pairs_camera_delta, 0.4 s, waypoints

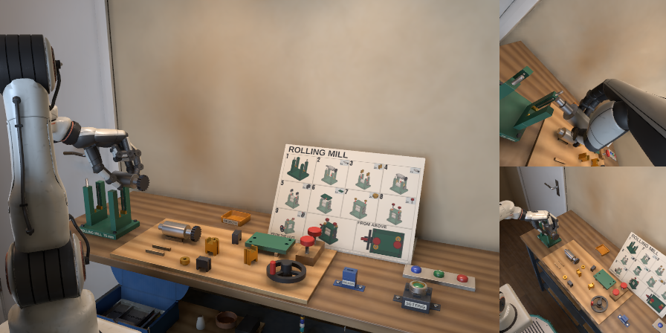R -363 34 1354, 46 85 25, 51 -49 70, 37, tips 24 39 176, 33 96 177, 9 98 178, -14 61 80, -31 59 72. Base. Camera 609, 0 -96 -28

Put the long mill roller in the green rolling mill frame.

position x=-60 y=-40 z=+49 rotation rx=+2.6 ry=-0.3 rz=-1.7 grip=-15 thumb thumb_x=+0 thumb_y=+40 thumb_z=-15 index index_x=-2 index_y=-18 index_z=-5 middle middle_x=-1 middle_y=-22 middle_z=-8 ring ring_x=+0 ring_y=+0 ring_z=+0 little little_x=+1 little_y=+0 little_z=+0 | base forward=+0 left=+0 turn_left=+0.0
